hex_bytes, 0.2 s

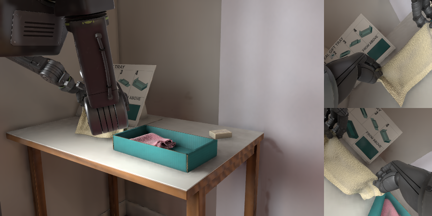R -172 234 1061, 8 98 16, 46 -18 87, 1, tips 15 38 102, 18 52 105, 5 52 106, -10 45 102, -23 47 92. L -313 237 1166, 12 99 13, -65 17 -74, 0, tips 16 -41 101, 19 -53 106, 5 -47 105, -11 -43 102, -23 -45 92. Base. Camera 1082, 0 20 98, 100 1 0

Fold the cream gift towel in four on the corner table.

8008B87D87867F37E3FFF8008008008008008008008008008008008008008008007CC7647B78897FF7DDFFF800800800800800800800800800800800800800800800800800800
